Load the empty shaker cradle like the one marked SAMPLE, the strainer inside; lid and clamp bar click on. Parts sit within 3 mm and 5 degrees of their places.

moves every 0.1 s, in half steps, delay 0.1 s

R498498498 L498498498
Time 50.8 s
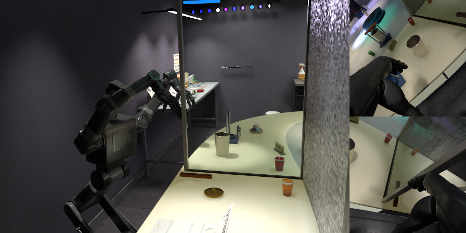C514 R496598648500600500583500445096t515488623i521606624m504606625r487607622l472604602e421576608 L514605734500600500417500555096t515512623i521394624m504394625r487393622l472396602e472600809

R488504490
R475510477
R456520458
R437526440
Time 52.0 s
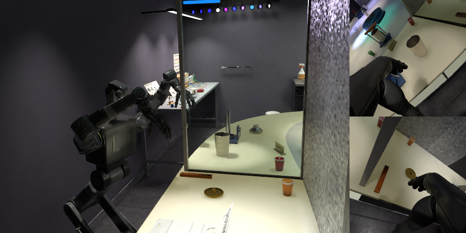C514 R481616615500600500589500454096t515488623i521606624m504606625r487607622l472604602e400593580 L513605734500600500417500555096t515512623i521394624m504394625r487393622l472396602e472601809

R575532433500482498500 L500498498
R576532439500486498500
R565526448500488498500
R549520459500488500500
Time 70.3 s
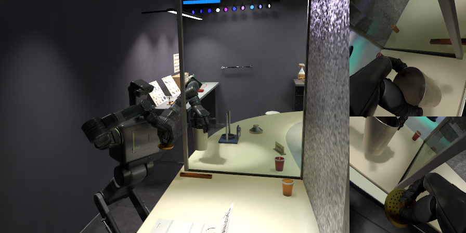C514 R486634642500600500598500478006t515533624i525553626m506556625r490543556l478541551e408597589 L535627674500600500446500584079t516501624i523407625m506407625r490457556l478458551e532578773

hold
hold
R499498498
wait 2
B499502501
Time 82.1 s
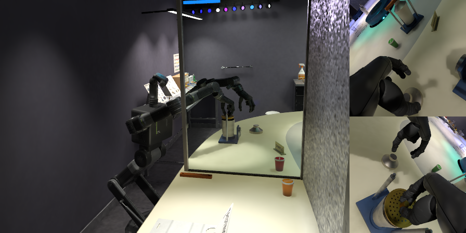C514 R587627756502600504597497523007t515533624i524554626m506556625r489543556l478541551e501597702 L623626781500600500425500566062t515492625i523415626m506415625r490460566l478461560e557590858

R498516498
R498508498
R496502499
hold
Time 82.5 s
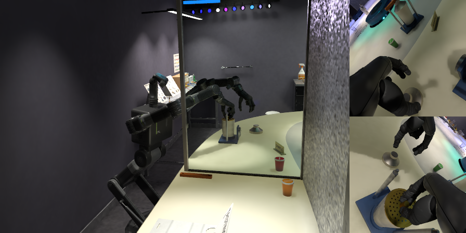C514 R588631756503600504597497523007t515533624i524554626m506556625r489543556l478541551e501599700 L623626781500600500425500566062t515492625i523415626m506415625r490460566l478461560e557590858

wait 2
Rt501507498i499494498m500498499
Rt499500500i500499500m500499500
Rt500499500i500501500m500501500
Rt500499500i499502500m500502500
Rt500498500i499502500m500503500
Rt500497500i499503500m500503500
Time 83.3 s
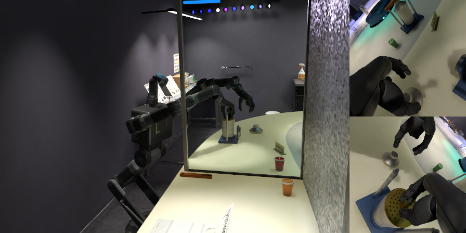C514 R587631756503600504597497523010t515531625i525556627m506557625r489543556l478541551e501599700 L623626781500600500425500566062t515492625i523415626m506415625r490460566l478461560e557590858

Rt500492500i500512499m500509500r500498503l500500502
Ri500512499m500509500r501497504l500499503
Rt500497500i500509499r500498506l501498506
Rl500499504
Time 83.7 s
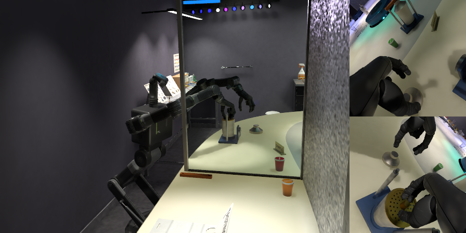C514 R587631756503600504597497523026t515525625i524566626m506565625r490541559l478541553e501599700 L623626781500600500425500566062t515492625i523415626m506415625r490460566l478461560e557590858

Rl500500503
Rr500500502l500500502
Ri500499500r500500502
Rl501500502
Rr500500502
Rl501500501
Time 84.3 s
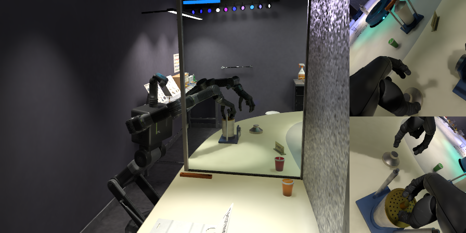C514 R587631756503600504597497523028t515525625i524568626m506568625r490540565l479540559e501599700 L623626781500600500425500566062t515492625i523415626m506415625r490460566l478461560e557590858

hold
R498494500 L498500502
R498478500 L511512508500498500500
R494458499 L529530516500494500500
R487452496 L548552527500492500500
R474458488 L562566536500490500500
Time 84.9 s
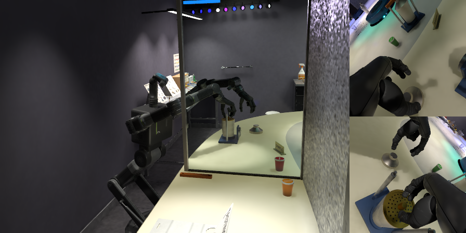C514 R587627755503600504597496523028t515525625i524568626m506568625r490540566l479540559e501597701 L626629783500600500424500565062t515492625i523415626m506415625r490460566l478461560e557592858

R447472471 L570574538500488500500
R421480457 L566572537500488500500
R403486445498502502500 L553558529500490498500
R397490444 L535540521500492498500
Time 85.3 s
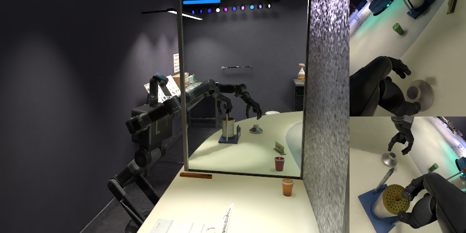C514 R579621751503600504597496523028t515525625i524568626m506568625r490540566l479540559e494594693 L640644790499600500419499559062t515492625i523415626m506415625r490460566l478461560e562598856

R397494444498504502500 L518520512
R399496442
R402496437498506502500
R405494433498510502500e419498441
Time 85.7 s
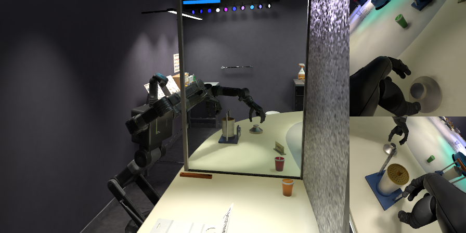C514 R559620739503600503598497521028t515525625i524568626m506568625r490540566l479540559e480592677 L645650793500600500417500556062t515492625i523415626m506415625r490460566l478461560e563601855

R409492430498514502500e416496449
R411488426498518502500e413500454
R412490426499520504500e413504460
R413488428500524502500
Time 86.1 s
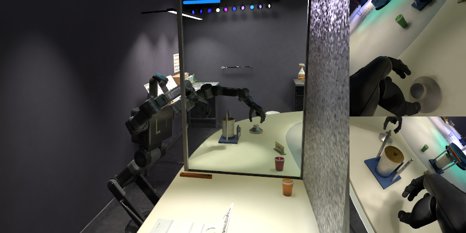C514 R541619725502600501599498512028t515525625i524568626m506568625r490540566l479540559e463592666 L645650793500600500417500556062t515492625i523415626m506415625r490460566l478461560e563601855

R411490428500526502500
R409492428498526502500
R411492428499526504500
R416490433498526502500e415516484
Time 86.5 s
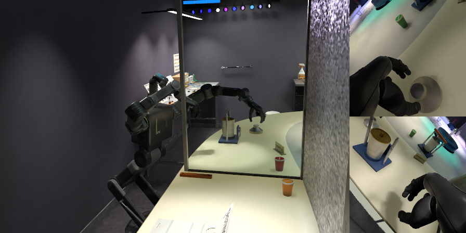C514 R523617711502600501600498494028t515525625i524568626m506568625r490540566l479540559e444595659 L645650793500600500417500556062t515492625i523415626m506415625r490460566l478461560e564601855

R431492445498524502500e430510492
R452494460498518502500
R475496479
hold
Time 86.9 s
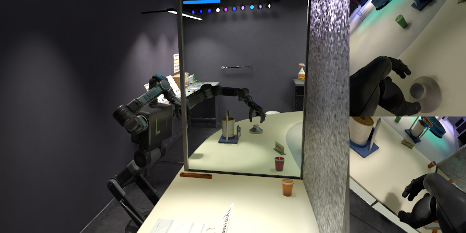C514 R510616700501600500598499478028t515525625i524568626m506568625r490540566l479540559e430598657 L645650793500600500417500556062t515492625i523415626m506415625r490460566l478461560e564601855

R498498498
hold
hold
R496498501 L496508501
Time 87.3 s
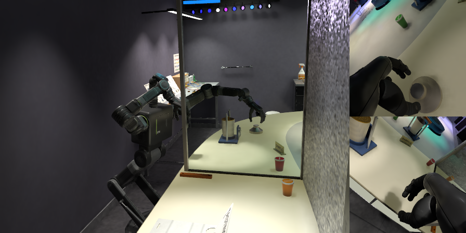C514 R509616699500600500597500478028t515525625i524568626m506568625r490540566l479540559e429598657 L645650793500600500417500556062t515492625i523415626m506415625r490460566l478461560e564601855

L494522501
L494530501502498500500
L496528501
L498524500
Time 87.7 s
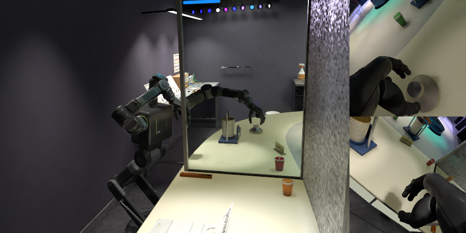C514 R509616699500600500597500478028t515525625i524568626m506568625r490540566l479540559e429598657 L645654793500600500417500555062t515492625i523415626m506415625r490460566l478461560e564602856

L498520500
L498512500
L496504501
hold
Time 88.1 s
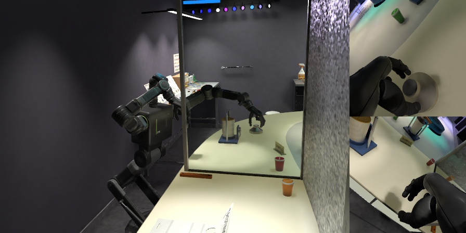C514 R509616699500600500597500478028t515525625i524568626m506568625r490540566l479540559e429598657 L645658793500600500417500555062t515492625i523415626m506415625r490460566l478461560e564603856

hold
hold
Lt500495500i500505500m500506500
Lt500489500i500510500m500511500
Lt500489500i500511500m500512500
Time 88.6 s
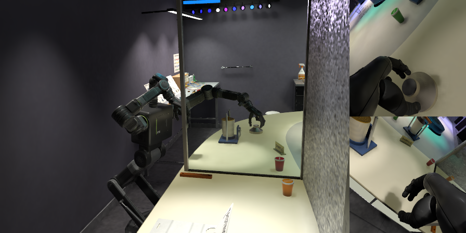C514 R509616699500600500597500478028t515525625i524568626m506568625r490540566l479540559e429598657 L644658793500600500417500555060t515491625i523416626m506416625r490460566l478461560e564603856

Lt500489500i500512500m500512500
Lt500490500i500513500m500512500
Lt500490500i500506500m500506500
Lt500496499i500502499m500501499r500500499
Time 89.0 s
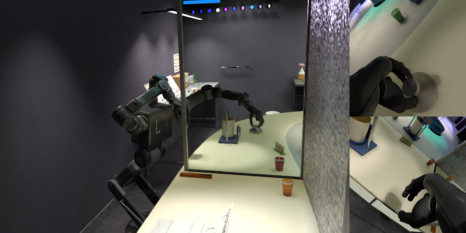C514 R509616699500600500597500478028t515525625i524568626m506568625r490540566l479540559e429598657 L644658793500600500417500555035t515480625i524429626m506430626r490460566l478461560e564603856

Lt501488497i499504498m500504497r500500497l501499498
Lt502481494i499509497m500508496
Lt502480494m500509496r500500497l501499497
Lt502479495i499512498m500511497r500500497
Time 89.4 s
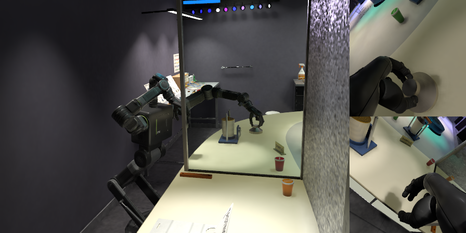C514 R509616699500600500597500478028t515525625i524568626m506568625r490540566l479540559e429598657 L644659793500600500417500555033t515478624i524430625m506430625r490460564l479460558e564603856

Li498512497r500500497l500500498
Lr500500497l500500498
Lr500500497l500500498
hold
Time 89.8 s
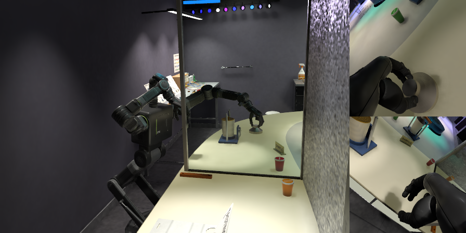C514 R509616699500600500597500478028t515525625i524568626m506568625r490540566l479540559e429598657 L644659793500600500417500555033t515479624i524431625m506431625r490460560l479460555e564603856

L498492500r500499497l500499498
L498476498
L493456497
L478438491500504500500r500499499l500499498
L463426483500508500500
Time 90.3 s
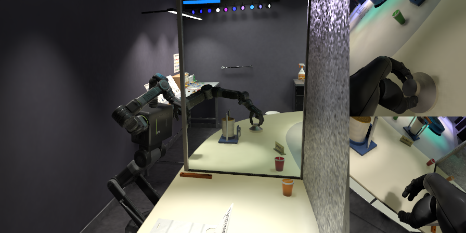C514 R509616699500600500597500478028t515525625i524568626m506568625r490540566l479540559e429598657 L644655793500600500417500555033t515479624i524431625m506431625r490459557l478459553e564602856

L448416475500512500500
L439412470500514500500r500498499
L433412467500514500500
L433414467500514500500
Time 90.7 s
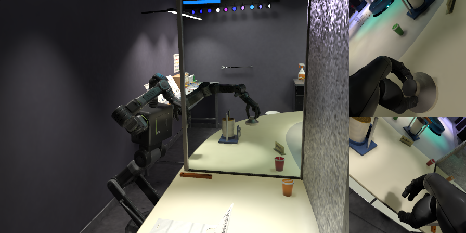C514 R509616699500600500597500478028t515525625i524568626m506568625r490540566l479540559e429598657 L635639789500600500421500561033t515479624i524431625m506431625r490458556l478458551e560596858

L431414468500512500500
L431412470500512500500
L429412470500510500500
L429414472500508502500
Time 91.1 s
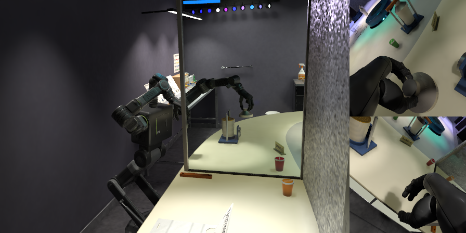C514 R509616699500600500597500478028t515525625i524568626m506568625r490540566l479540559e429598657 L622623782501600500427500568033t515479624i524431625m506431625r490457556l478458551e556590858

L427418470
L423426469500502500500e478468491
L412442462500502500500
L405458459500502500500
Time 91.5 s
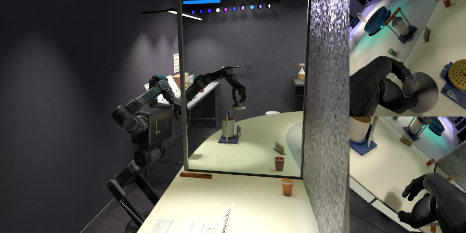C514 R509616699500600500597500478028t515525625i524568626m506568625r490540566l479540559e429598657 L608607776500600500429500570033t515479624i524431625m506431625r490457556l478458551e551582856

L402478453
L402496453500504500500
L406518453
L413532458500504502500
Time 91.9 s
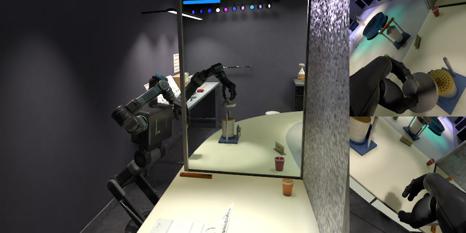C514 R509616699500600500597500478028t515525625i524568626m506568625r490540566l479540559e429598657 L589602767501600500430500572033t515479624i524431625m506431625r490457556l478458551e546577855

L435538469
L457532480
L480520491498502500500
hold
